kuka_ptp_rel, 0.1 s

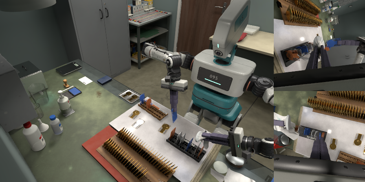R joints 118 30 -90 95 111 -85 63, 473 -58 253, 18 22 -96, 10 -97 -21, 1. L joints 73 64 -67 96 142 -59 19, 494 141 208, 11 -92 -38, -4 -39 92, 10. Torso joints 251. Base. Camera 1140 313 942, -57 -55 -60, -68 73 -3

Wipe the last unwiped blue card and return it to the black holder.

R: PTP_REL {A1 0.08, A2 -4.34, A3 -0.94, A4 -1.58, A5 -1.00, A6 0.39, A7 2.98}
R: GRIP(0.0)
L: PTP_REL {A1 4.49, A2 0.17, A3 -1.43, A4 -2.15, A5 -2.64, A6 -5.26, A7 2.34}
L: GRIP(0.0)
SET_torso({t1 -1.0})
